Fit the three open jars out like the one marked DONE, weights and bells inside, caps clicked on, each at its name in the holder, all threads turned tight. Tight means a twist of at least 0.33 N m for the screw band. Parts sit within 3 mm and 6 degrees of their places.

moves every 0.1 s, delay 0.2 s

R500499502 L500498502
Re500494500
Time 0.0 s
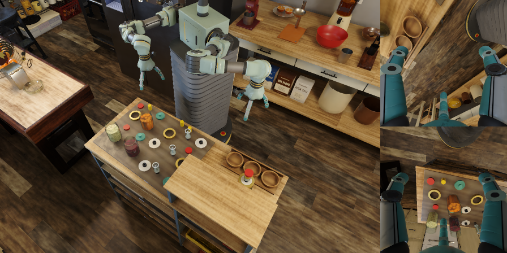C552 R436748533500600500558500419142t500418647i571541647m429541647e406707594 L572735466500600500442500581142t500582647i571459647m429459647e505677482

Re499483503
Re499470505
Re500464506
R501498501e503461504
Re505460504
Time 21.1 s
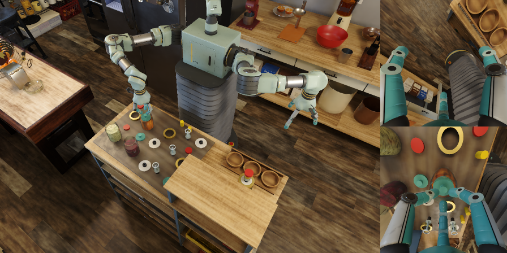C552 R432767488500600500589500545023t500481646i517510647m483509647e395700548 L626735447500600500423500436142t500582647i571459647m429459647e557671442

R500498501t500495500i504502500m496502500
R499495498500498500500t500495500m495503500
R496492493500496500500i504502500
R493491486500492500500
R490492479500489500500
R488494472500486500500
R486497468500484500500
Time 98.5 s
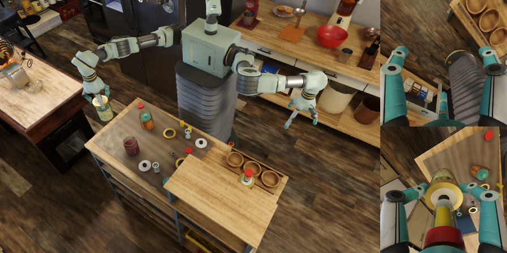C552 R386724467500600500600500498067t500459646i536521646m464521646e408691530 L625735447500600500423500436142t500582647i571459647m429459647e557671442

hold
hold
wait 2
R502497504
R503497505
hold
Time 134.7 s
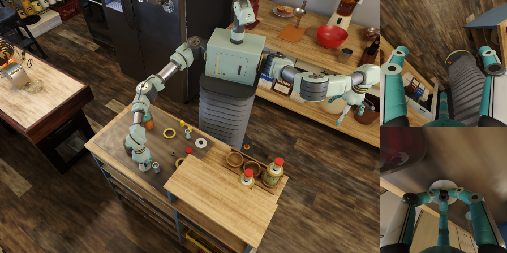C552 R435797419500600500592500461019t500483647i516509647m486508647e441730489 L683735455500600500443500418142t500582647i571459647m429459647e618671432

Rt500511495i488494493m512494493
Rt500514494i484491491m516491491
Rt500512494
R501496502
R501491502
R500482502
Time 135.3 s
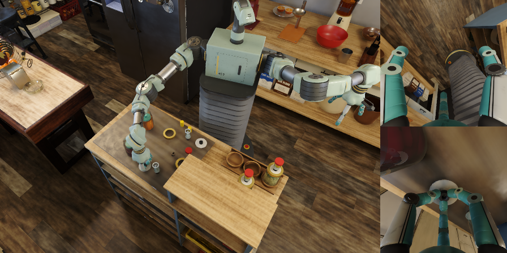C552 R435798419500600501592500461015t500485646i515508646m487507646e441730489 L683735455500600500443500418142t500582647i571459647m429459647e618671432

R499473502
R499463503
R498454504500499500500
R496447507500497500500
R492443511500495500500
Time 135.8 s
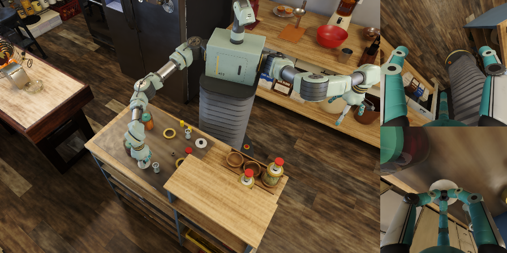C552 R435789419500600500592500461015t500485646i515509646m487507646e439726490 L683735455500600500443500418142t500582647i571459647m429459647e618671432

R490445514500493500500
R487453518500491500500
R484466521500490500500
R481480525500488500500
R478490528500486500500
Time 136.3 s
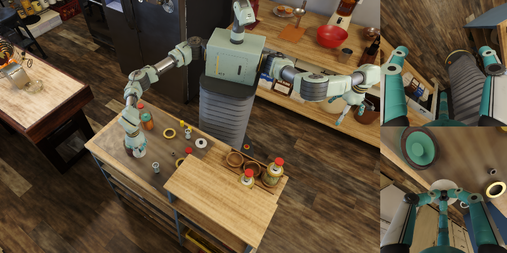C552 R431768424500600500595500469015t500485646i515509646m487507646e433715494 L683735455500600500443500418142t500582647i571459647m429459647e618671432

R476496531500484500500
R475499531500483499500
R477499529500484500500
R481500525501487500500
R486502519501491500500i485490491m515493492
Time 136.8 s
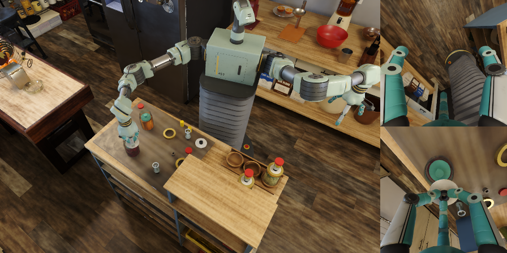C552 R421764435500600500599500490015t500485646i515509646m487507646e426714505 L683735455500600500443500418142t500582647i571459647m429459647e618671432

R491502512500494500500
R496501507500497500500
hold
hold
hold
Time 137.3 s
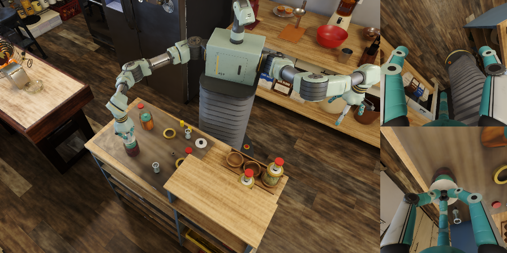C552 R416765441500600500600500501015t500485646i515508646m487507646e422715511 L683735455500600500443500418142t500582647i571459647m429459647e618671432

hold
R501501500
R500503500
R500505500
R500506500
R501506501
R501506501
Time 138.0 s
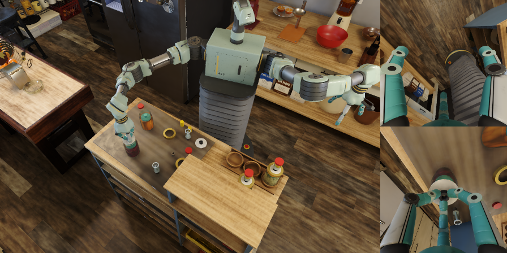C552 R416767441500600500600500501015t500485646i515508646m487507646e422716511 L683735455500600500443500418142t500582647i571459647m429459647e618671432

R501505501
R500505501
hold
hold
R500499501
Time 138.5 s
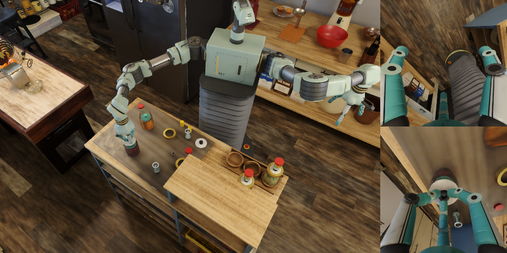C552 R416769441500600500600500501015t500485646i515508646m487507646e423718511 L683735456500600500443500418142t500582647i571459647m429459647e618671432

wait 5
R501498501t500508497i489493495m511496495
Rt500502499i497498499m503499499
Rt500499500i501500500m499500500
Rt500498500i502501500m498501500
R500498501t500497500i503502500m497502500
Rt500496500i504502500m496503500
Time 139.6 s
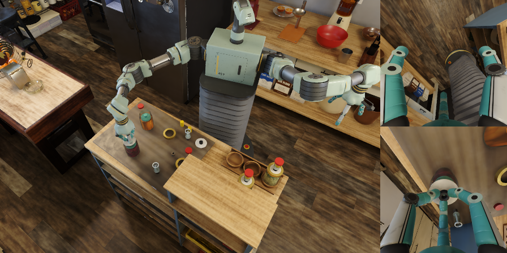C552 R416769441500600500600500501018t500483646i516509646m486508646e423718511 L683735455500600500443500418142t500582647i571459647m429459647e618671432

R500497502t500494500i506504500m494504500
R501495502t500495500i504502500m494503500
R501490502t500496500
R501486501
R504482503500499500500
